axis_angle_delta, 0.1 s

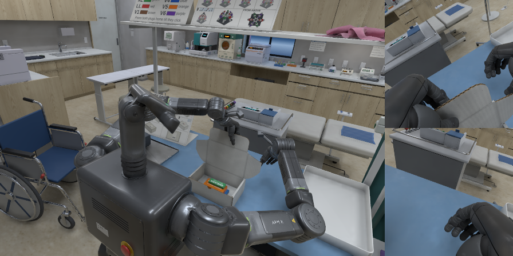R 626 -190 164, -1 40 -92, 100 0 -1, 50, tips 15 15 124, 21 79 125, 4 79 125, -12 80 122, -27 82 109. L 567 -59 260, -2 -21 -98, -100 7 0, 0, tips 16 -40 124, 22 -52 125, 5 -52 124, -13 -50 122, -27 -49 109. Base. Camera -323 -386 788, 75 48 -45, 55 -83 4

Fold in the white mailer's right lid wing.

right position: 0.0 0.0 0.0; gripper: 5.0; thumb: 0.0 0.0 0.0; index: 0.0 0.0 0.0; ring: 0.0 0.0 0.0; little: 0.0 0.0 0.0
left position: 0.0 0.0 -0.2; rotation: 0.38 0.62 0.69 0.3; thumb: 0.4 -3.5 -1.9; index: -0.3 2.0 -1.0; middle: 0.0 0.9 -0.4; ring: 0.1 0.6 -0.3; little: 0.0 0.0 0.0
base: 0.0 0.0 0.0
